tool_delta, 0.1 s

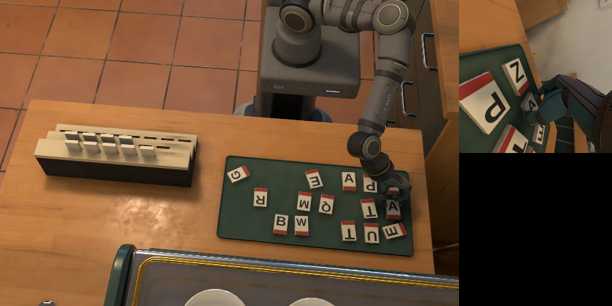R 420 1317 621, -2 91 -42, 100 0 -4, 17, tips 13 19 104, 13 60 105, 5 36 59. Base. Camera 1334, -1 86 51, 100 1 0

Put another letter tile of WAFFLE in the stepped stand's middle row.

R499500497500500500485t501509498i501491498m500500498 B500500500
